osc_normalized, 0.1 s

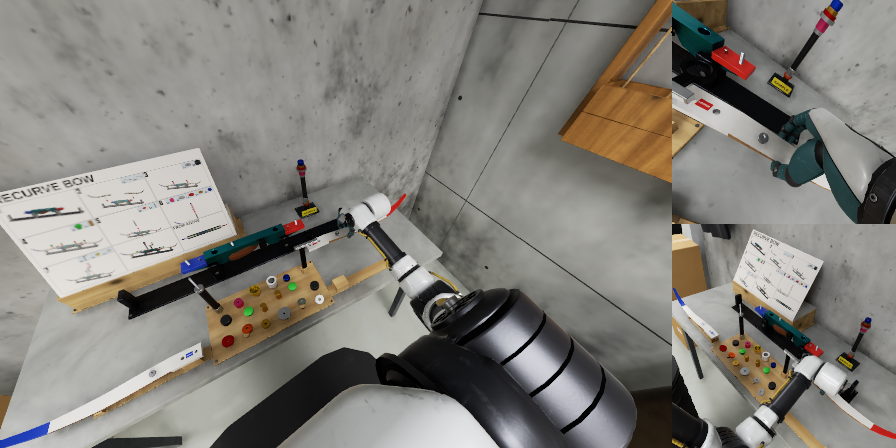R 501 -400 108, 0 10 -99, 99 -11 -1, 33, tips 15 24 124, 23 72 125, 7 72 124, -10 42 56, -22 42 51. Base. Head -34 47. Camera 57 -50 756, 56 -38 -73, -57 -82 0

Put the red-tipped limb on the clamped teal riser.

[0.126, 0.028, 0.041, 0.000, 0.000, 0.000, 0.63, 0.000, 0.000, 0.000, 0.000, 0.000, 0.000, 0.000, 0.000, 0.000, 0.000, 0.000, 0.000, 0.000, 0.000, 0.000, 0.000, 0.000, 0.000, 0.000, 0.000]
